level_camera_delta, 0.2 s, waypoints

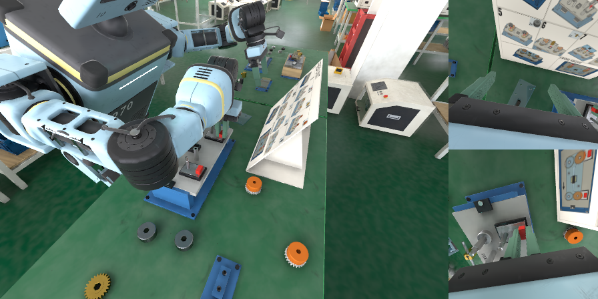R 1 424 521, 0 100 0, 93 -1 -36, 12. L 156 337 769, 29 95 -11, -35 0 -94, 110. Base. Camera 533, 2 69 72, 100 -2 0

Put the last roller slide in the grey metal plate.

R500504500500500500515 L500500500 B500500500
